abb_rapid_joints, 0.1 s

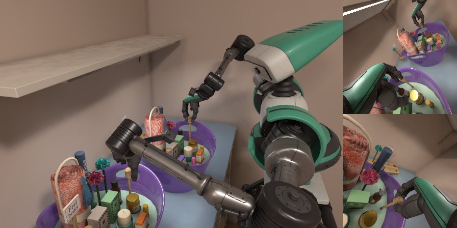R joints 145 40 -117 135 85 -90 118, 395 -126 244, 5 -4 -100, 86 -50 6, 12, tips 15 33 125, 23 60 125, 6 61 126, -10 43 56, -22 42 51. L joints 119 90 -97 104 128 -71 -47, 442 339 269, 9 -16 -98, -50 85 -18, 43, tips 15 -18 124, 24 -76 125, 6 -76 125, -10 -40 66, -21 -39 60. Torso joints 251. Base. Camera 135 889 684, 30 -88 -37, -95 -32 -2
T_ROB_R: MoveAbsJ [145.2,39.6,-116.7,134.8,84.8,-89.6,117.6], vmax, fine, tool0;
T_ROB_R: g_MoveTo 12.1;
T_ROB_R: Set_thumb [14.9,33.1,124.7];
T_ROB_R: Set_index [23.3,59.9,125.3];
T_ROB_R: Set_middle [6.0,60.5,125.5];
T_ROB_R: Set_ring [-9.8,43.1,55.7];
T_ROB_R: Set_little [-22.0,42.1,50.9];
T_ROB_L: MoveAbsJ [118.7,90.1,-96.7,103.5,127.6,-71.5,-47.0], vmax, fine, tool0;
T_ROB_L: g_MoveTo 43.2;
T_ROB_L: Set_thumb [14.8,-17.6,124.4];
T_ROB_L: Set_index [23.7,-75.8,125.0];
T_ROB_L: Set_middle [6.1,-75.9,124.9];
T_ROB_L: Set_ring [-10.1,-40.0,66.1];
T_ROB_L: Set_little [-21.5,-38.7,59.8];
Set_torso [250.5];
Set_base [0.0,0.0,0.0];

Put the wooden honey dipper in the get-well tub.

T_ROB_R: MoveAbsJ [143.4,39.1,-118.2,135.6,82.2,-88.8,119.5], vmax, fine, tool0;
T_ROB_R: g_MoveTo 0.0;
T_ROB_R: Set_thumb [16.1,43.5,121.5];
T_ROB_R: Set_index [22.5,53.8,123.3];
T_ROB_R: Set_middle [5.5,55.4,123.2];
T_ROB_R: Set_ring [-9.9,43.3,55.6];
T_ROB_R: Set_little [-21.4,41.3,51.6];
T_ROB_L: MoveAbsJ [118.7,90.1,-96.7,103.4,127.6,-71.4,-47.0], vmax, fine, tool0;
T_ROB_L: Set_thumb [14.8,-17.5,124.4];
T_ROB_L: Set_index [23.7,-75.9,125.0];
T_ROB_L: Set_middle [6.0,-75.2,124.8];
T_ROB_L: Set_ring [-10.1,-40.0,65.6];
T_ROB_L: Set_little [-21.2,-38.7,59.8];
Set_base [0.1,0.1,0.0];
